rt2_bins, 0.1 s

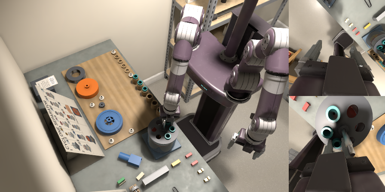R 356 77 164, 1 0 -100, 86 -50 0, 30. L 234 411 320, 0 1 -100, 53 -85 0, 94. Base. Camera 806 540 1313, -31 -47 -82, -85 53 1

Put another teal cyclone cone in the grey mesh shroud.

0 128 128 127 128 128 128 132 128 128 128 128 128 128 0 128 128 128
